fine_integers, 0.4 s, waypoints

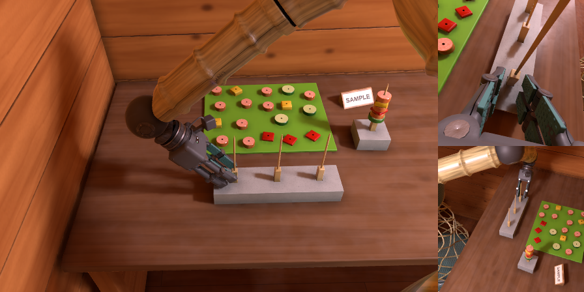R 641 4 72, -23 -60 -77, -93 36 0, 30. Base. Camera 128 192 725, 66 -23 -72, -36 -93 -4
64054,442,7196,14271,-20769,5195,3000,0,0,0

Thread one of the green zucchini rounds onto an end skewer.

64698,1995,8133,14280,-20783,5191,3026,1,0,2
